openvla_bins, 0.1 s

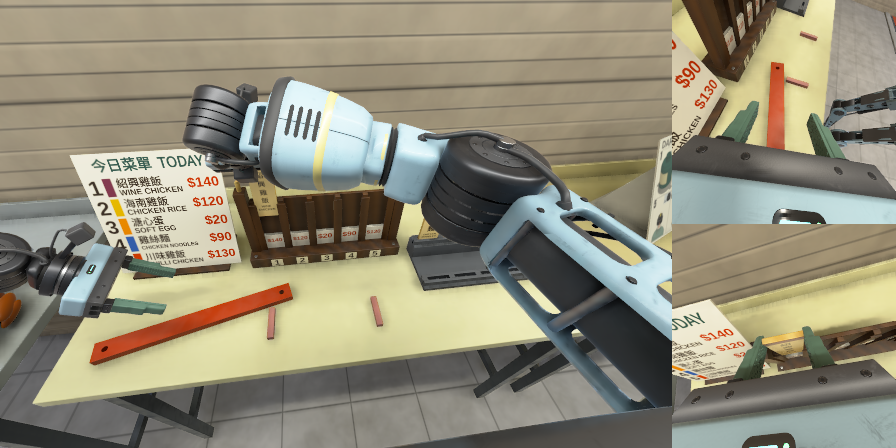R -159 -113 523, -8 3 100, 99 -7 8, 51. L -325 123 481, 77 32 55, 22 68 -70, 69. Base. Head -7 44. Camera 1364, 0 -72 -69

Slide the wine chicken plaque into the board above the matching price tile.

128 136 136 128 128 128 92 128 128 128 128 128 128 159 128 128 128 128 128
